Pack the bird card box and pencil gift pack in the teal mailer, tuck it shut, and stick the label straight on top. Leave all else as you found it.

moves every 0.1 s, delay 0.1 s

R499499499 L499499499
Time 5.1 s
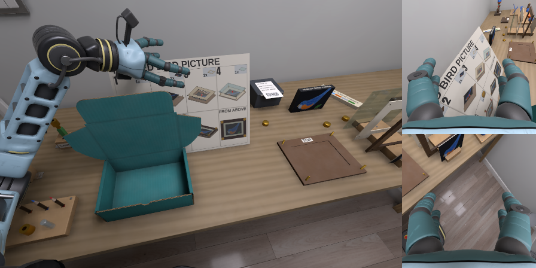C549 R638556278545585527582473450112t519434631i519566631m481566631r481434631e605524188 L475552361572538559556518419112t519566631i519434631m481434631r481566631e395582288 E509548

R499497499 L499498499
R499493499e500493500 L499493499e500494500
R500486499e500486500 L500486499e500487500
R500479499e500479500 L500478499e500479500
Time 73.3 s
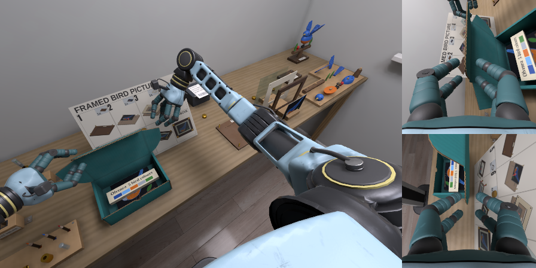C550 R460609365450577462442503581024t519480631i519520631m481520631r481481631e536584329 L409601315532538587534581452026t518520631i519477630m481480631r481520630e381571192 E466549

L480480490476499487500
L477484494474498488500
L474491498472498488500
L472499501470497488500
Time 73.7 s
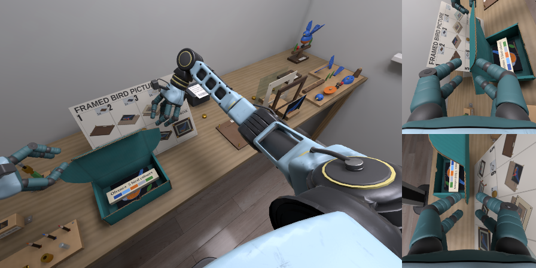C550 R460609365450577462442503581024t519480631i519520631m481520631r481481631e536584329 L402595312539555574546558433024t518520631i519480630m481480631r481520630e380566194 E466549

L471509502469497488500
L472519502469497488500
L473528503470497489500
L476531502473498490500
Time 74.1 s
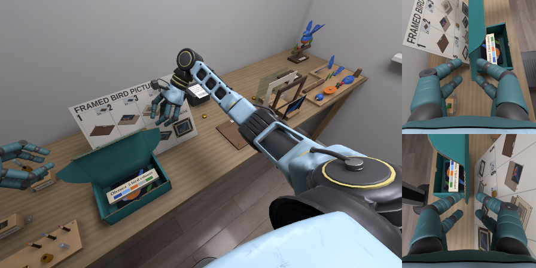C550 R460609365450577462442503582024t519480631i519520631m481520631r481481631e536584329 L392599312547571553555524420023t518520631i519480630m481480631r481520630e379565206 E466549

L482528501479498493500
L488520500485499496500e507497531
hold
L498504499
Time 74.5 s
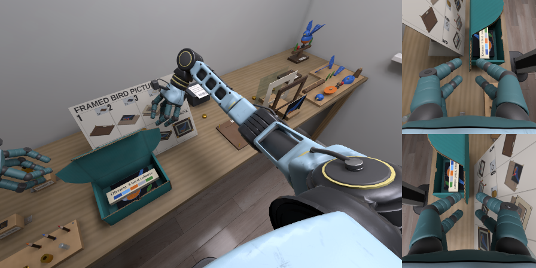C550 R460610365450577462442503582024t519480631i519520631m481520631r481481631e536584329 L387608312553577536557499418023t518520631i519480630m481480631r481520630e382565218 E466549

L500501499499499500500
hold
L501500499
hold
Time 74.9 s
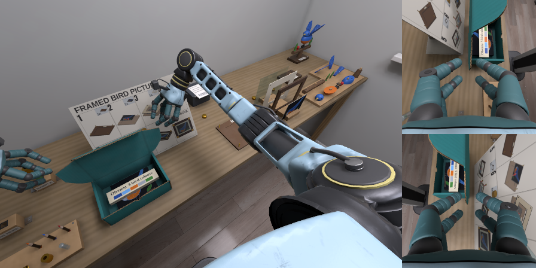C550 R460610365450577462442503581024t519480631i519520631m481520631r481481631e536584329 L386609313553578535558498418023t518520631i519480630m481480631r481520630e382565220 E466549

hold
L501500499
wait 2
R499503496501500501500 L504504500501501501500
R497508492502501501500 L508509502502501502500
R492516487503501502500 L514518505503501502500
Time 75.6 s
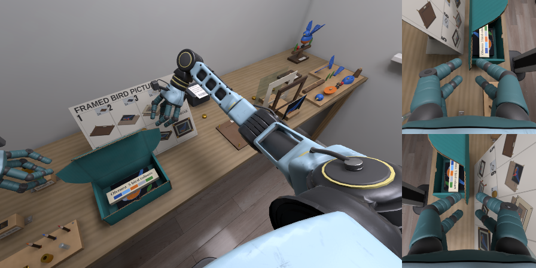C550 R460610365449577462442502582024t519480631i519520631m481520631r481481631e536584329 L387610313552578535557498418023t518520631i519480630m481480631r481520630e382565220 E466549

R488523484503501502500 L519525508503500502500
R485525484 L520526510
R485524486t500505500i500495500m500495500r500504500 L518524510t500496500i500503500m500504500r500497500
R489518490 L512516507
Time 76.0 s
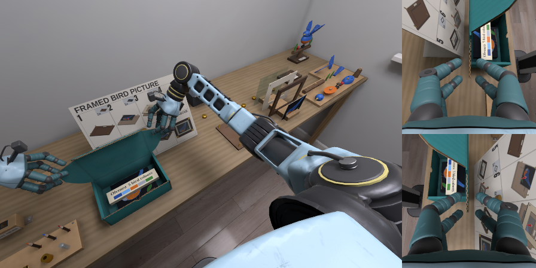C550 R455619360448578465443499582022t519481631i519519631m481519631r481481631e537590325 L393619316551578537557502418022t518519631i519481630m481480631r481520630e383569222 E466549

R493511493t500505500i500495500m500495500r500504500 L507510504t500496500i500503500m500504500r500497500
R497505496t500505500i500495500m500495500r500504500 L504504501t500496500i500503500m500504500r500497500
Rt500505500i500495500m500495500r500504500 Lt500496500i500503500m500504500r500497500
R501500498501502500500t500505500i500495500m500495500r500504500 L502499498501497500500t500496500i500503500m500504500r500497500
